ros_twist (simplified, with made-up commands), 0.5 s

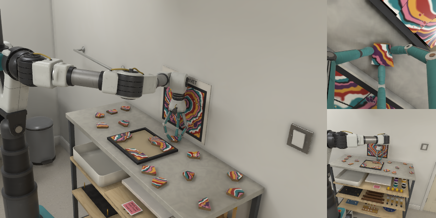R 602 -468 20, 0 0 -100, -4 100 0, 38, tips 0 -24 200, 23 13 200, -22 13 200. Base. Camera -549 -1445 792, 68 63 -38, 70 -72 6

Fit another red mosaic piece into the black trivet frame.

twist: {linear: {x: 0.000, y: -0.001, z: 0.006}, angular: {x: 0.00, y: 0.00, z: 0.00}}
gripper: {position: 0.016}
thumb: {thumb_x: 0.000, thumb_y: 0.012, thumb_z: -0.006}
index: {index_x: -0.019, index_y: -0.010, index_z: -0.008}
middle: {middle_x: 0.017, middle_y: -0.010, middle_z: -0.008}
cmd_vel: {linear: {x: 0.000, y: 0.000}, angular: {z: 0.000}}
